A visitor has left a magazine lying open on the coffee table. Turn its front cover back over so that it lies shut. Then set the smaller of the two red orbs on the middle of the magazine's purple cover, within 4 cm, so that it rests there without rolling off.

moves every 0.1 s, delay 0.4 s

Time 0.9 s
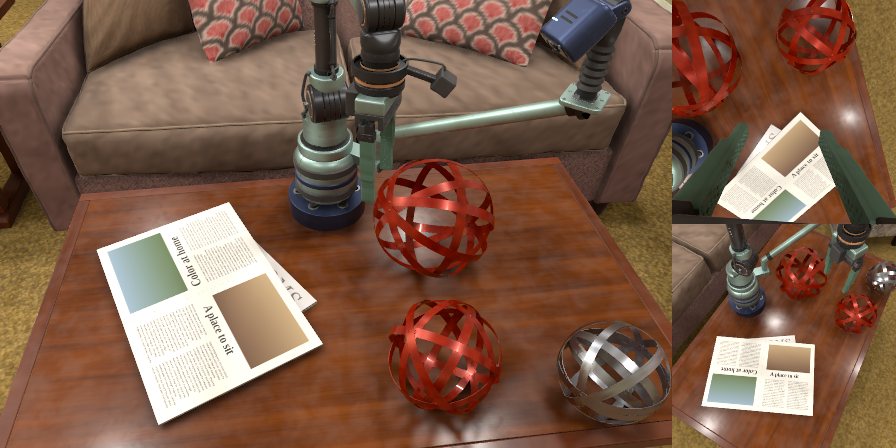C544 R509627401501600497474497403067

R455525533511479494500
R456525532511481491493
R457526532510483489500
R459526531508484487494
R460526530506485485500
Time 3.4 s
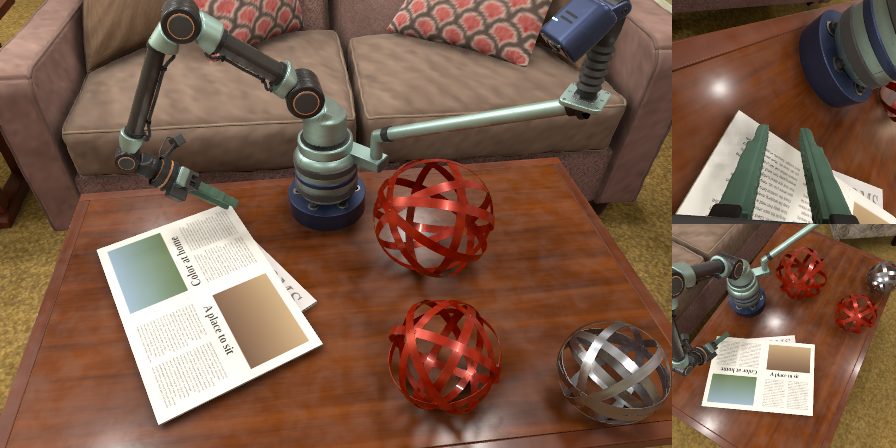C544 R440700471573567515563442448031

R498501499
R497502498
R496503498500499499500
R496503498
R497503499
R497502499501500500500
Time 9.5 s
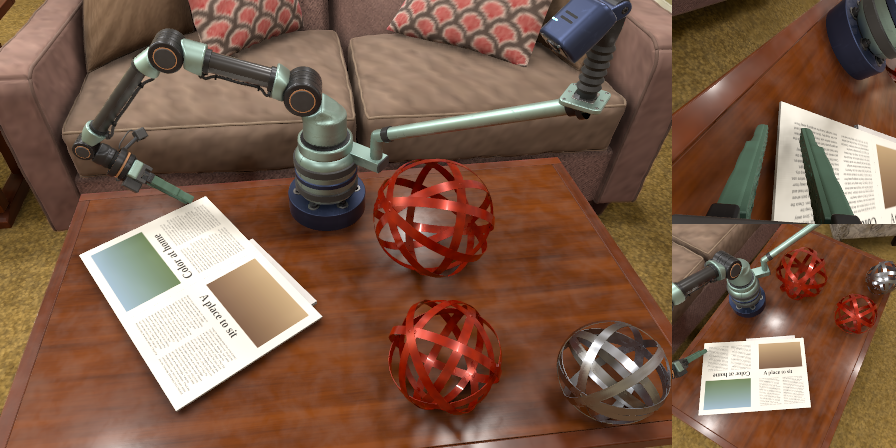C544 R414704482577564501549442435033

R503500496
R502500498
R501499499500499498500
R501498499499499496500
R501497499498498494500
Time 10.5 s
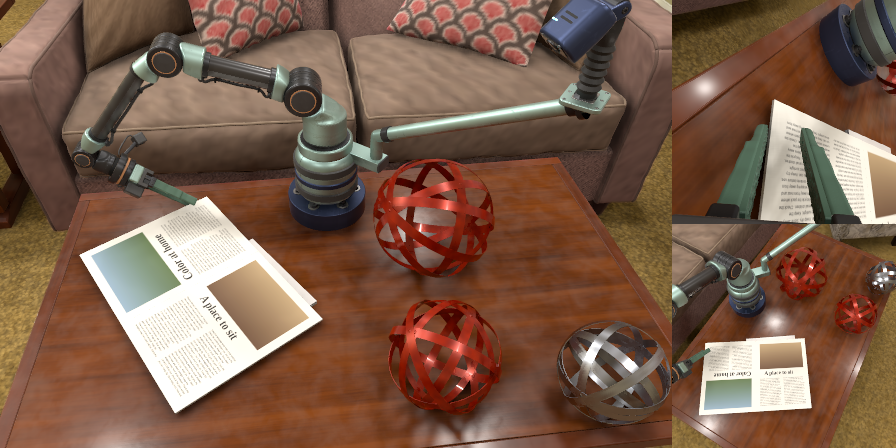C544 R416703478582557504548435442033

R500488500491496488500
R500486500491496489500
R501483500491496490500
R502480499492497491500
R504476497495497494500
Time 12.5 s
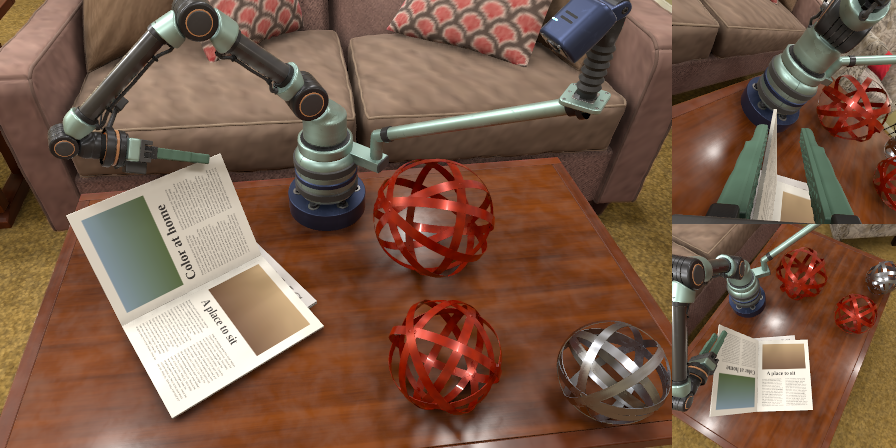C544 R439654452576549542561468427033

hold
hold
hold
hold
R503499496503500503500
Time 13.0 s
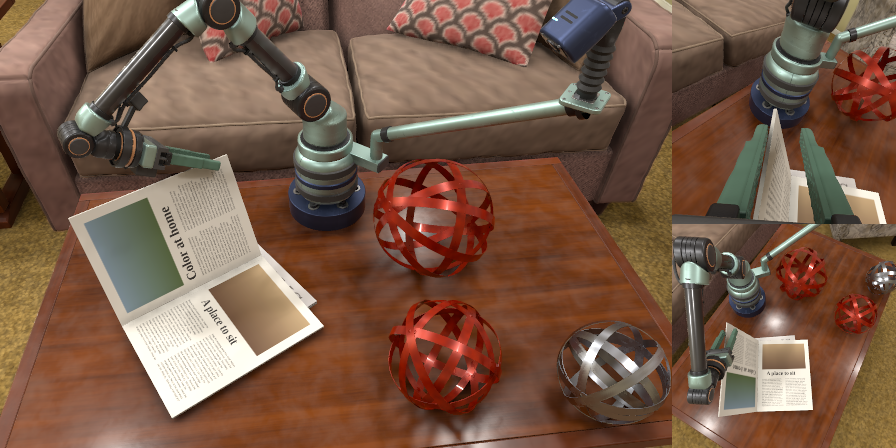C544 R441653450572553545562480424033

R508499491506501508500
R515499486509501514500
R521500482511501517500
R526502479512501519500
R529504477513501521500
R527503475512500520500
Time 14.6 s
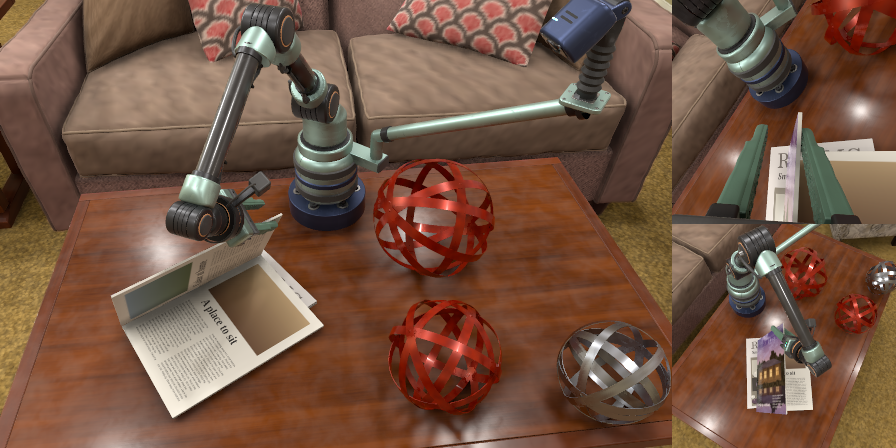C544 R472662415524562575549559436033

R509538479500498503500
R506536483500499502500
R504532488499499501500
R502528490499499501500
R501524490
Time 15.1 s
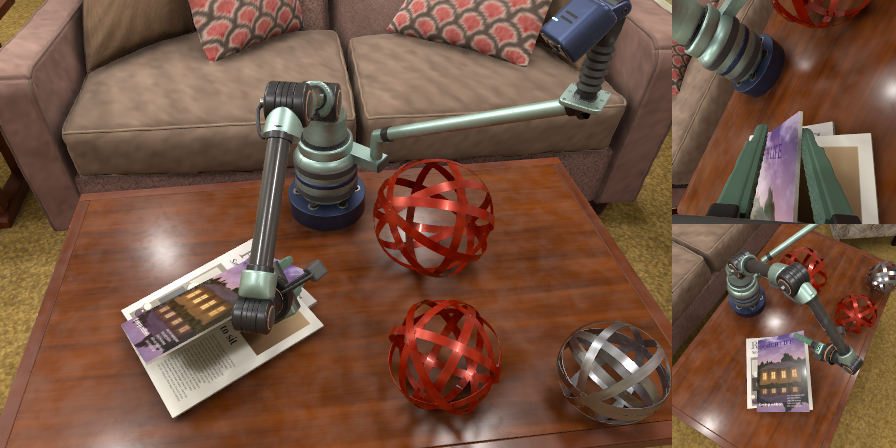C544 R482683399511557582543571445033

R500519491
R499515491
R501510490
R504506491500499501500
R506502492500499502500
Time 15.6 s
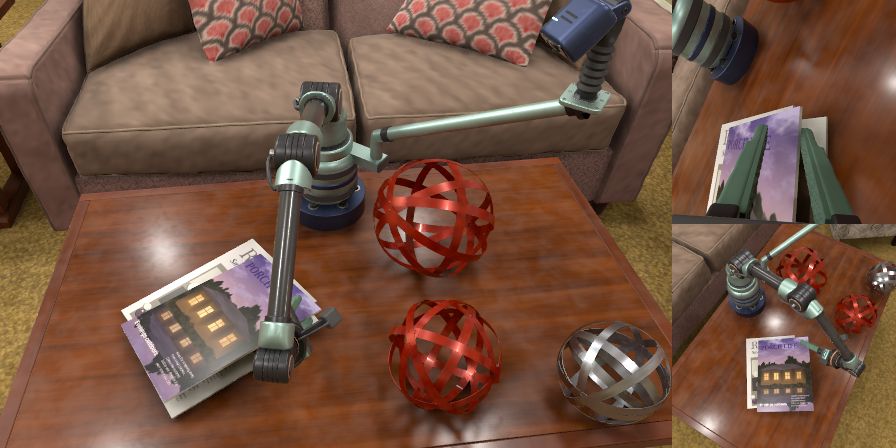C544 R484697394509557582542572445033

R506499492
R504499495500499501500
hold
hold
hold
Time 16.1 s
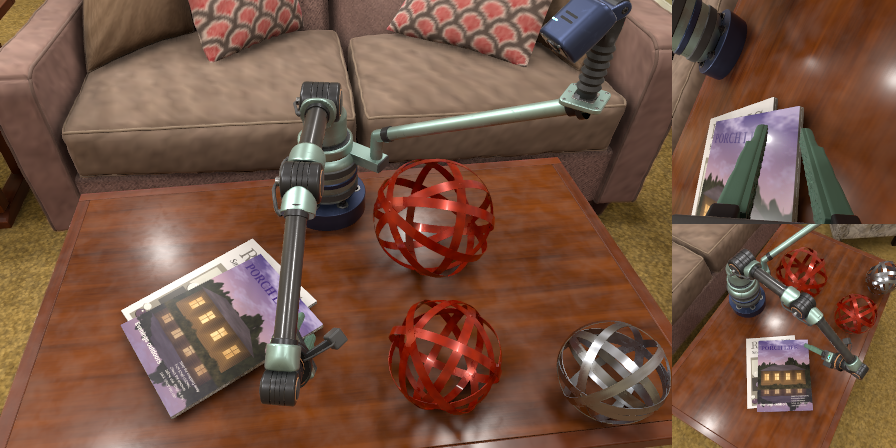C544 R486700389506557582542573445033

R502494499496500501500
R504487497491499502500
R507479495485499502500
R509474495482499503497
R512469494479498503500
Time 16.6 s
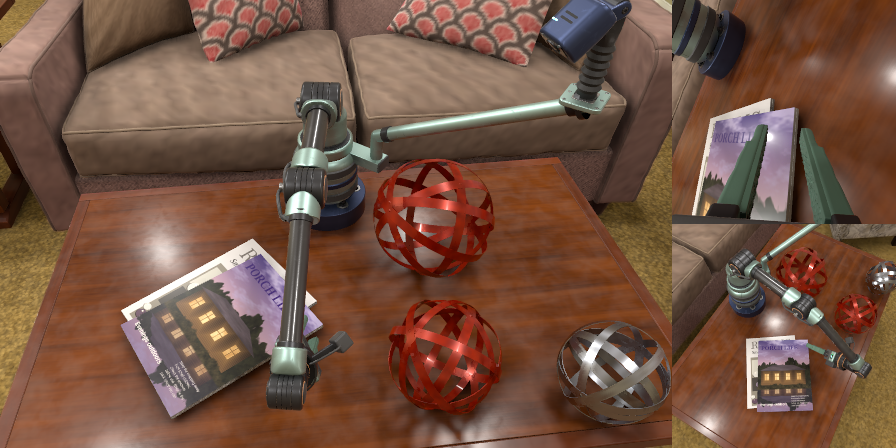C544 R487699388506559580541572444033

R513466493476498503500
R513464492475499502500
R517464491473498502500
R523462490470497501500
R531464490469496499500
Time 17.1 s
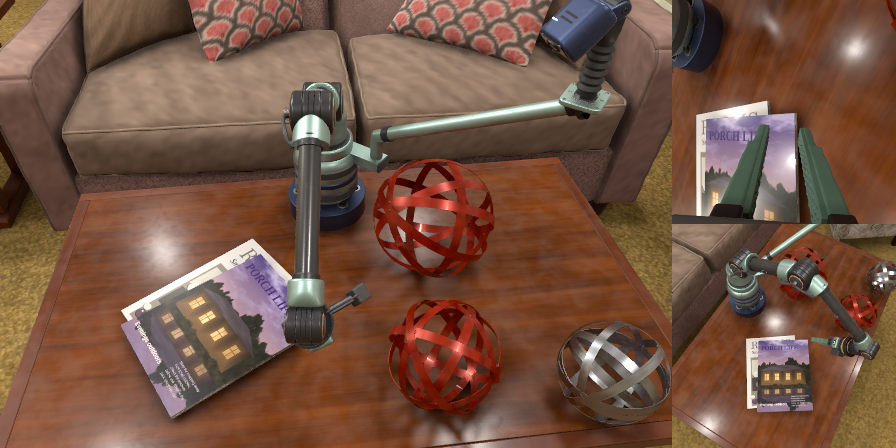C544 R492685385500584554540549423030

R540468489466494497500
R548477491467491495500
R553487493470490494500
R553494495475490493500
R551497497479491493500
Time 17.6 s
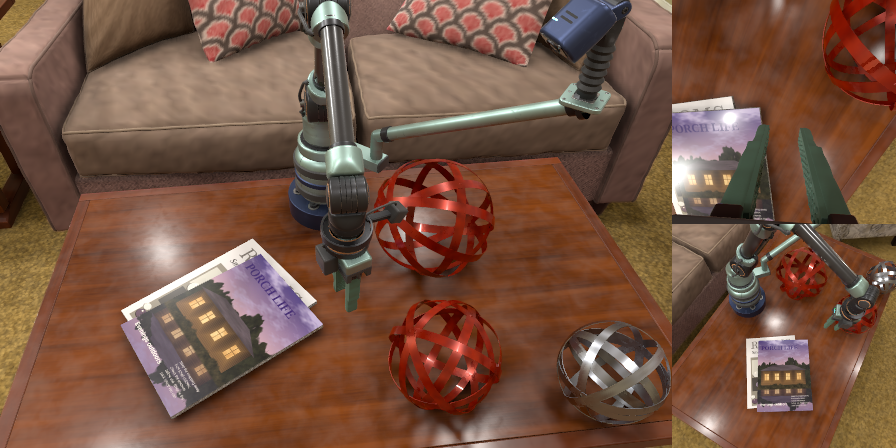C544 R510665379501600493547494412030

R541498499484493493500
R530499499489495495500
R519499500494497497500
hold
R504500501
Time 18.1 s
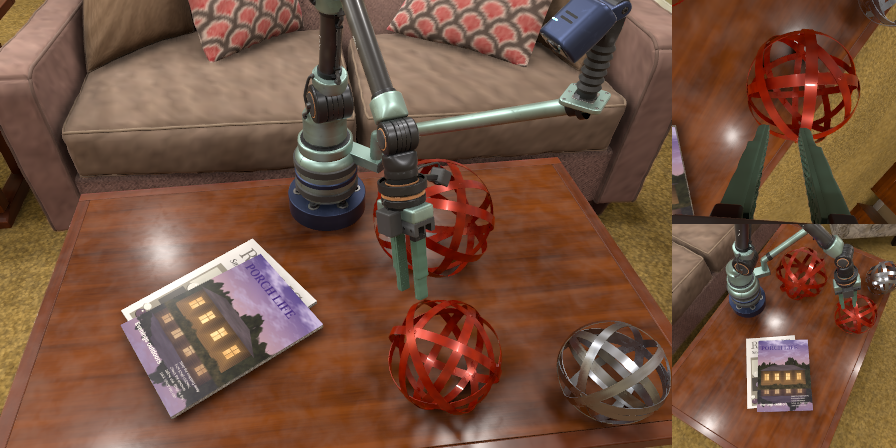C544 R533662378516590458557457430030

R502500500
hold
R501502498
R502505494
R503508491499500500500
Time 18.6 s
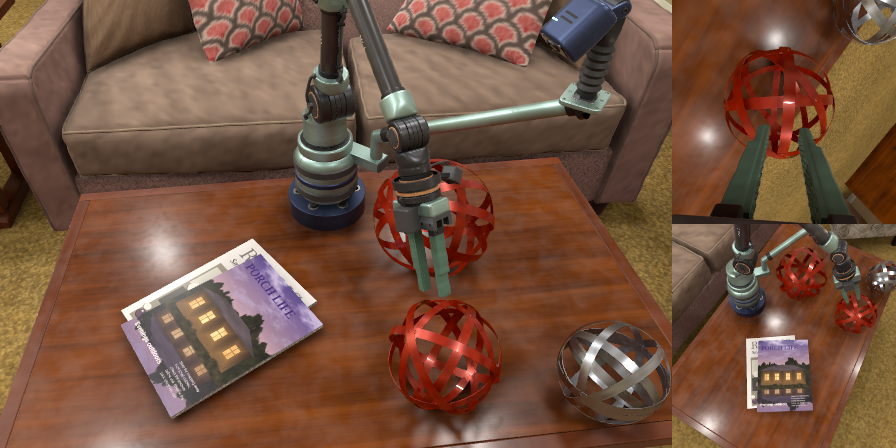C544 R538662377519587454557452433030

R503511491
R502511492
R502511494
R502511496
R501510497
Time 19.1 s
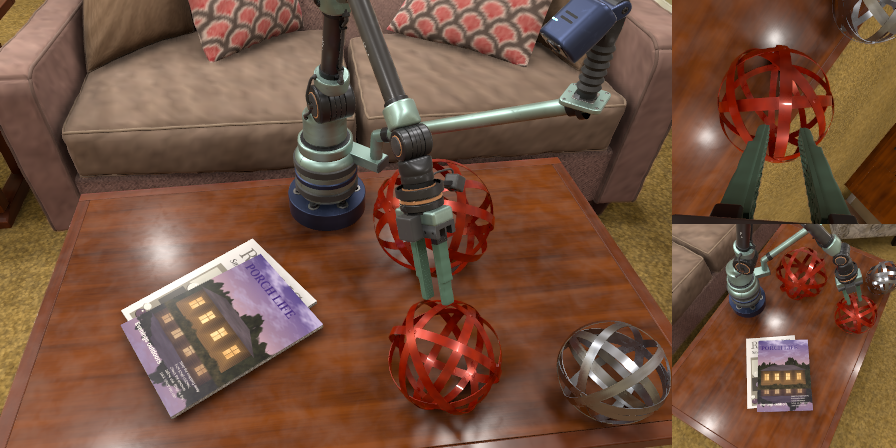C544 R539665374520586454557452434030

R501506498
R500503499
hold
hold
R500500500500500500492
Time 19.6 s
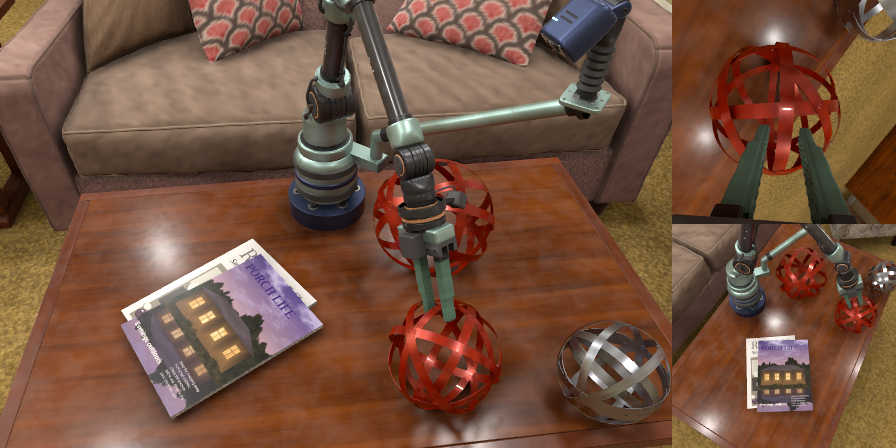C544 R540670372519586454557452434030

hold
hold
hold
R500500500500500500491
hold
R500500501500500500493
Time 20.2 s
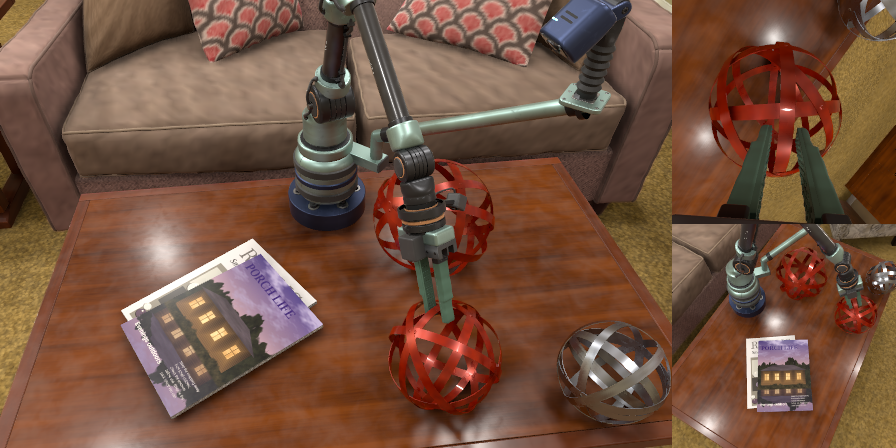C544 R539671372519586454557452434022

R500500501500500500493
R500500500500500500493
hold
hold
hold
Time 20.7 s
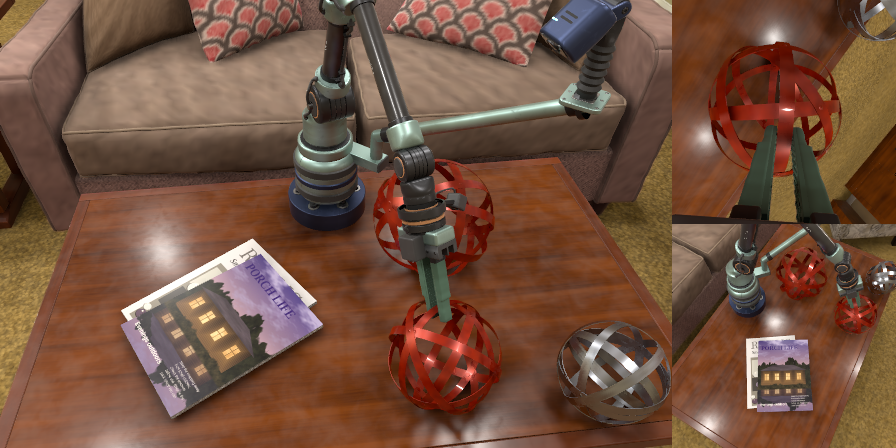C544 R539671372519586454557452434014

hold
R497493500500501500500
R493485499500502500500
R486477498500504500500
R478474499500506499500
R469477500500509499500
R462482502500511499500
R457486503500513498500
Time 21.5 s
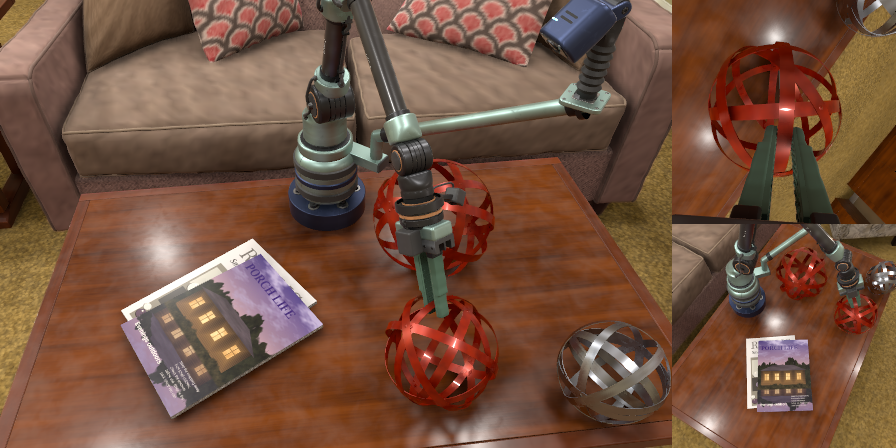C544 R535664372517587454554453431014

R454490504500514498500
R449491505500515499500
R446492507500516499500
R444493509500518498500
R441495513501520498500
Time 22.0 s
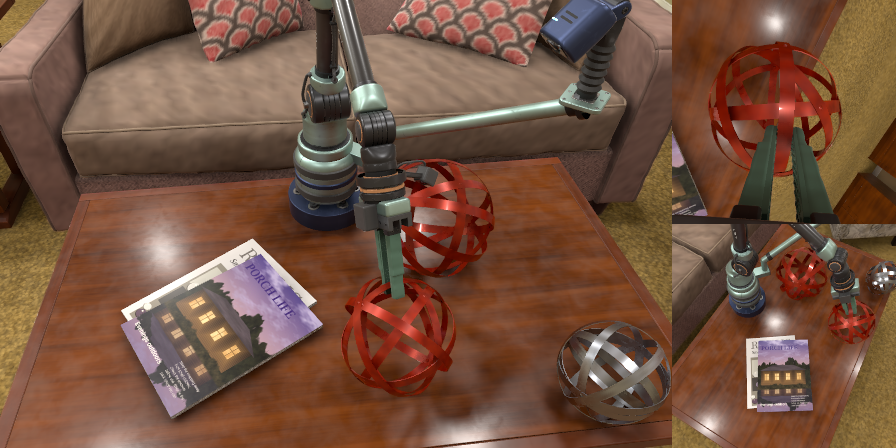C544 R516656373510587452538452421014

R440497517500520498500
R440500522500521498500
R439502527500522498500
R441504531500522498500
R445507532500522498500
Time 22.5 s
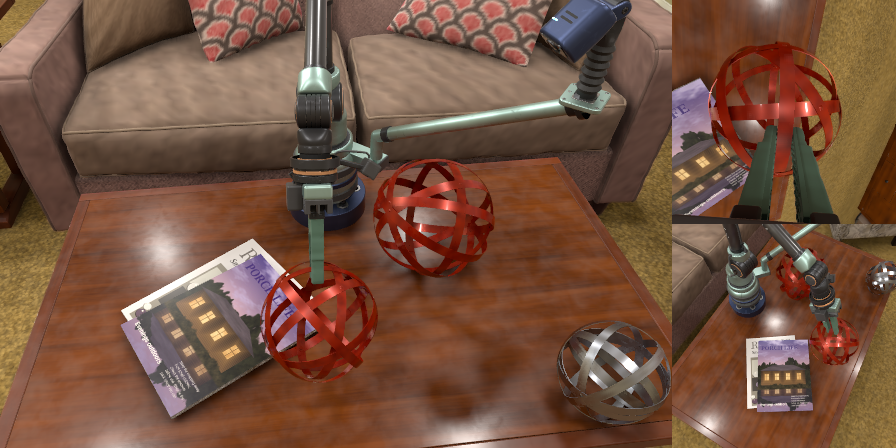C544 R486653379497587452508452413014

R449509531500521498500
R459513527499517499500
R469515521499513499500
R480515514500509499500
R490513509500505499500
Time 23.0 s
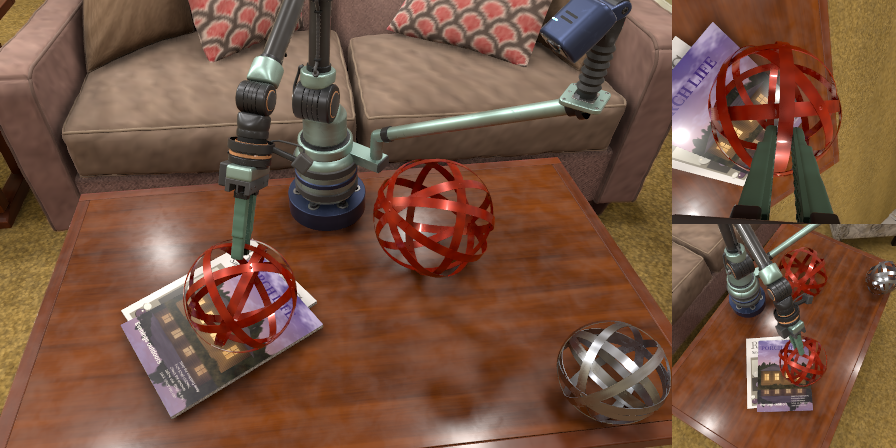C544 R454657396480588457469453418014

R496508505
hold
hold
hold
R500500499
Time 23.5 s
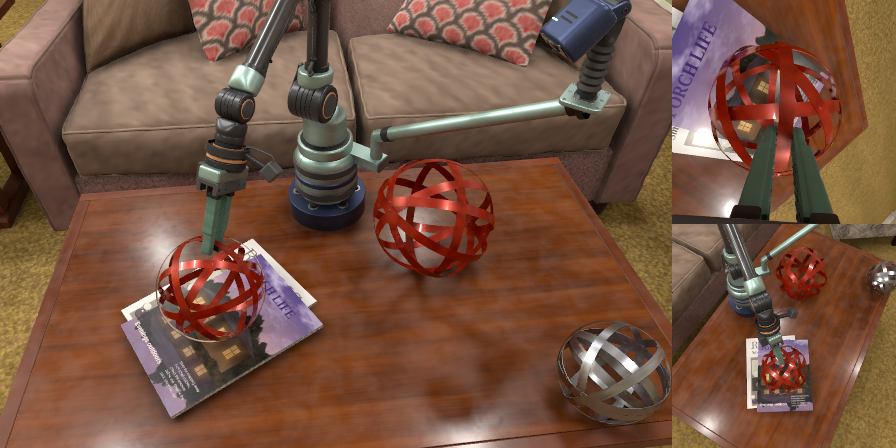C544 R447664401477588459459453422014

R500501499499499501500
R500501499
R500502499500499501500
R500502499
R500502499500499501500
R500502500
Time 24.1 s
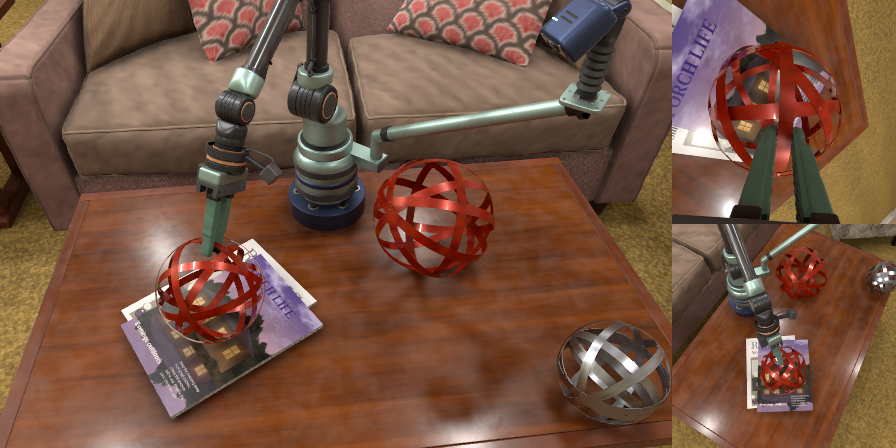C544 R447664401476588458460452422014

R501503500
R501503500500500500500
R500503500
R500503500
R500499500
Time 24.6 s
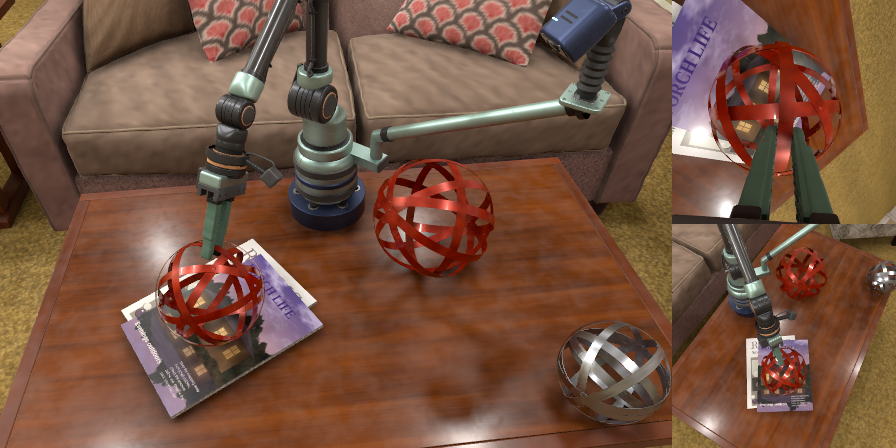C544 R447666401476588458461452421014

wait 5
R500499500500500500507
hold
R500500500500500500510
R500500500500500500503
hold
hold
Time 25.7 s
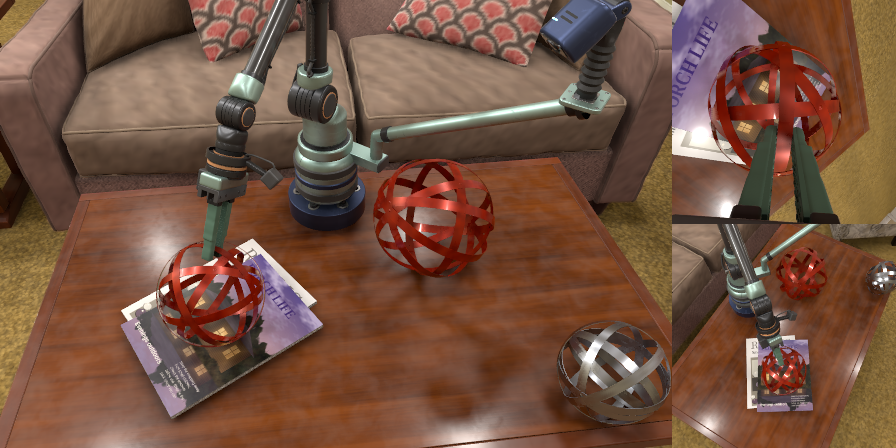C544 R447666401476588459461453421014

R500501500500500500504
hold
R500500500500500500510
hold
hold
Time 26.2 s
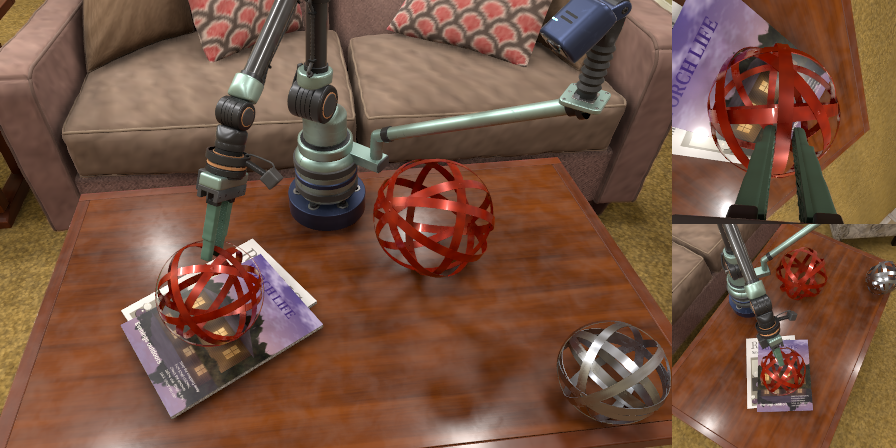C544 R447666400476588459461453421020

hold
R501499501
R501495502
R502491503
R502489504
R501489504
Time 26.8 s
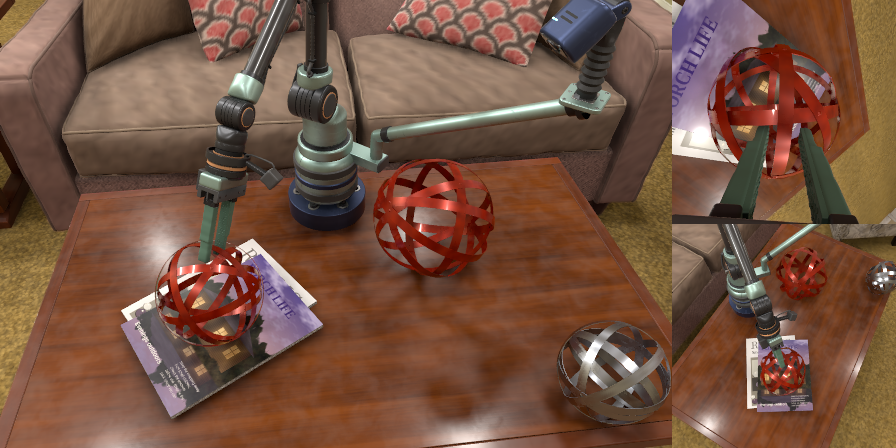C544 R447666401476588459461452421030

R501488503
R501487502
R501486501
R500483501
R501480502
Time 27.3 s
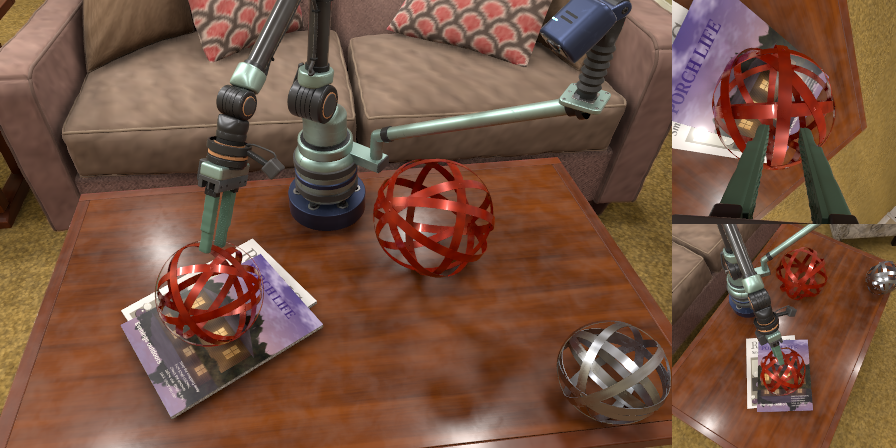C544 R447661402476588459461453421030

R501477502500500500514
R501473502
R500473501500500500540
R500479501500500500536
R501486501
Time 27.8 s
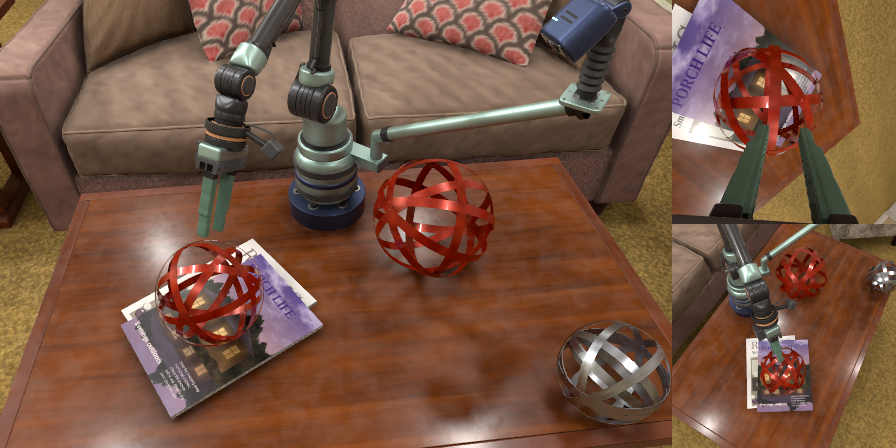C544 R448652403476588459461452421030

R500493501
R500498500
hold
hold
hold
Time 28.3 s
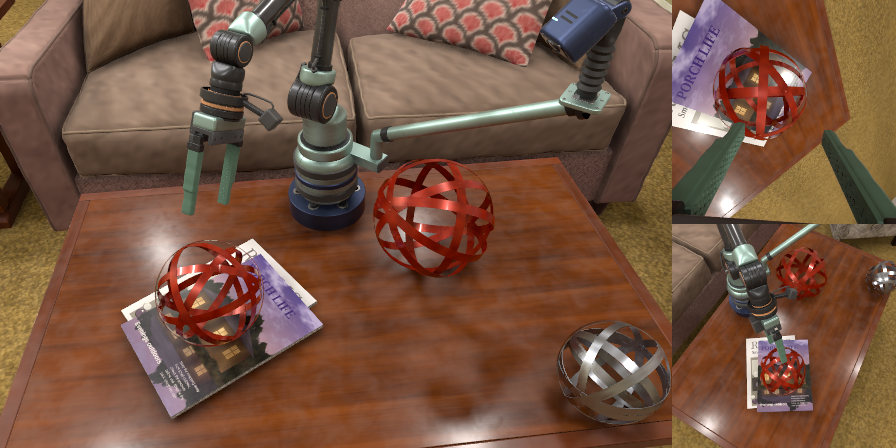C544 R448640404476588459461453421080

hold
hold
hold
hold
hold
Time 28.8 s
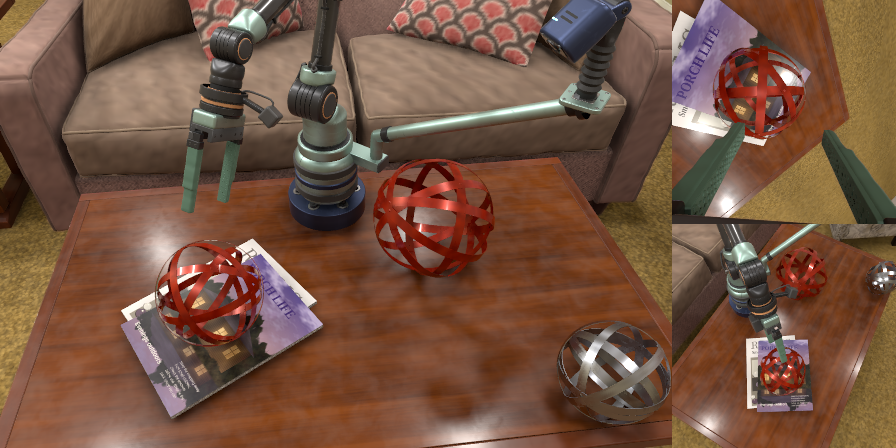C544 R449640404476588459461452421080

hold
hold
hold
hold
hold
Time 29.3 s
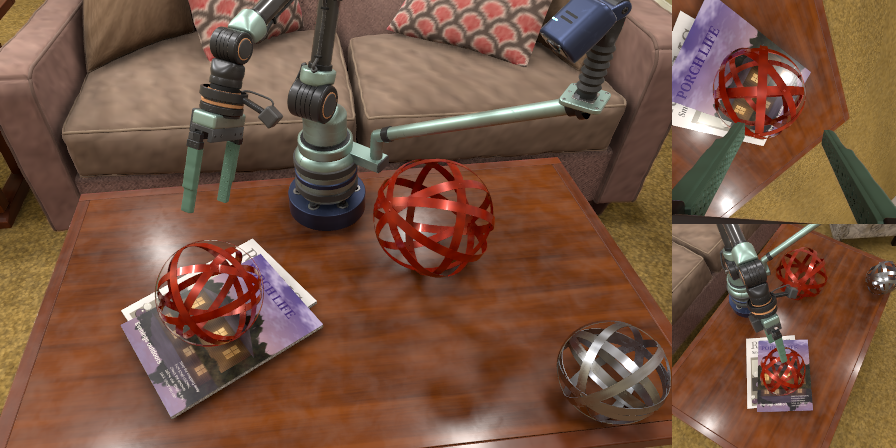C544 R449640404476588459461452421080

done
